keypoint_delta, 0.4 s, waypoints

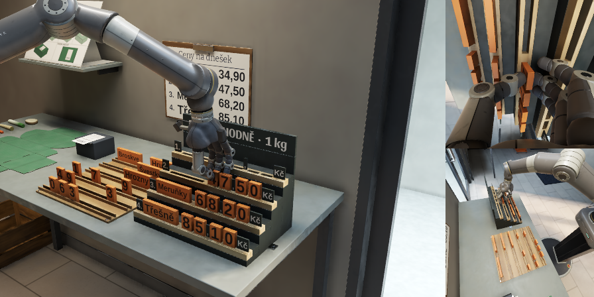R -35 503 1170, 10 99 14, 57 -17 80, 9, tips 0 -1 171, 30 39 178, 0 31 179, -30 37 178. Camera 1517, 0 34 94, 100 0 0

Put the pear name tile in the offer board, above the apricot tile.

R500500500494503492506499508t500495503i500500501m500506499r500500500
